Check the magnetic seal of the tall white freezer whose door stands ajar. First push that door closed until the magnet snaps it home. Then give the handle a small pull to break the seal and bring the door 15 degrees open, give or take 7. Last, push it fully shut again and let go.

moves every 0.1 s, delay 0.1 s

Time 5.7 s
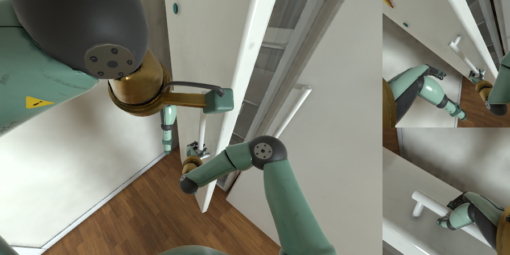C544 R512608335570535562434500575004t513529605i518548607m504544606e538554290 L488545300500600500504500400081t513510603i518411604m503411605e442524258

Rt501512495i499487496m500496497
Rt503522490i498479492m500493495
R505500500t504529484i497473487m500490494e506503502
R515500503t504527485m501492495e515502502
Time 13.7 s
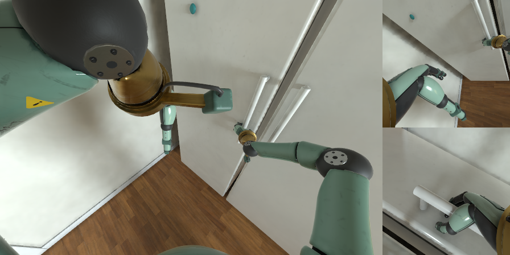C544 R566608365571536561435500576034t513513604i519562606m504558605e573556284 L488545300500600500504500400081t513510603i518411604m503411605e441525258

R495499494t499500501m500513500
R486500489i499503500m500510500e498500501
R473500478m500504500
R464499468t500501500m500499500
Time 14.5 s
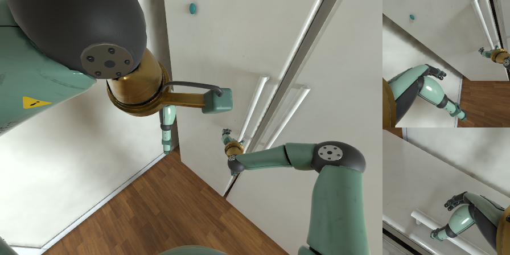C544 R547608349571536561435500576060t512503605i518576605m503576605e566552286 L488545300500600500504500400081t513510603i518411604m503411605e441525258

R484500485
hold
hold
hold
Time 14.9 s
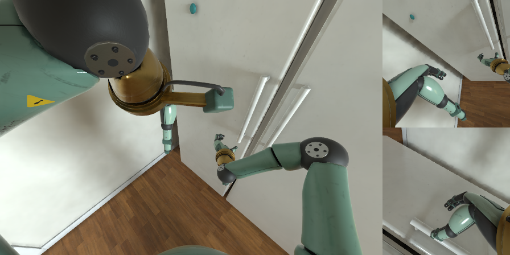C544 R540608343571536561435500576060t512503605i518576605m503576605e562552288 L488544300500600500504500400081t513510603i518411604m503411605e441525258

hold
R499500498
hold
hold
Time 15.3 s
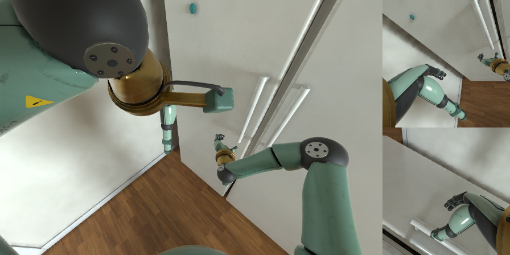C544 R540608343571536561435500576060t512503605i518576605m503576605e562552288 L488544300500600500504500400081t513510603i518411604m503411605e441525258

hold
hold
hold
hold
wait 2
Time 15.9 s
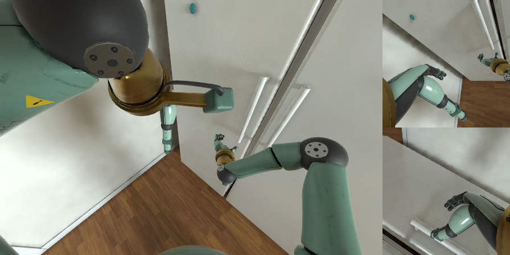C544 R540608343571536561435500576060t512503605i518576605m503576605e562552288 L488544300500600500504500400081t513510603i518411604m503411605e441525258

hold
hold
hold
hold
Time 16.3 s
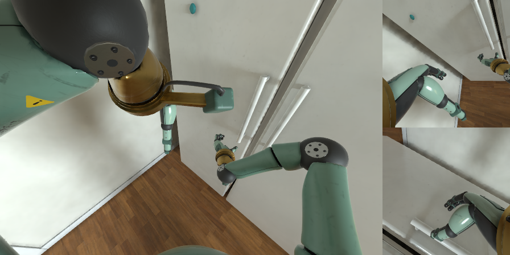C544 R540608343571536561435500576060t512503605i518576605m503576605e562552288 L488544300500600500504500400081t513510603i518411604m503411605e441525258

done
